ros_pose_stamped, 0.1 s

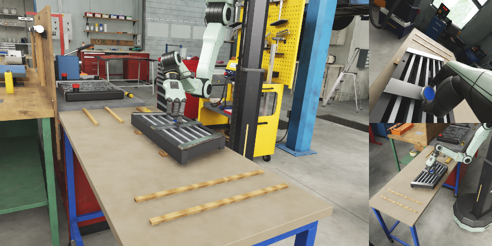R 250 517 82, 1 0 -100, -21 98 0, 24, tips 20 26 149, 20 85 149, 8 54 76, -14 51 67. Base. Camera 206 1646 398, 1 -96 -28, -100 -3 5
pose: {position: {x: 0.2499, y: 0.5169, z: 0.0823}, orientation: {x: -0.105, y: 0.994, z: 0.001, w: 0.003}}
gripper: {position: 0.0241}
thumb: {thumb_x: 0.0199, thumb_y: 0.0262, thumb_z: 0.1486}
index: {index_x: 0.0196, index_y: 0.0847, index_z: 0.1494}
middle: {middle_x: 0.0081, middle_y: 0.0540, middle_z: 0.0760}
ring: {ring_x: -0.0138, ring_y: 0.0512, ring_z: 0.0672}
base: {forward: 0.0000, left: 0.0000, turn_left: 0.000}

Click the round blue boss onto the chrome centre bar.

pose: {position: {x: 0.2501, y: 0.5161, z: 0.0801}, orientation: {x: -0.105, y: 0.995, z: 0.001, w: 0.003}}
gripper: {position: 0.0094}
thumb: {thumb_x: 0.0229, thumb_y: 0.0630, thumb_z: 0.1372}
index: {index_x: 0.0256, index_y: 0.0490, index_z: 0.1372}
middle: {middle_x: 0.0080, middle_y: 0.0540, middle_z: 0.0758}
ring: {ring_x: -0.0138, ring_y: 0.0513, ring_z: 0.0671}
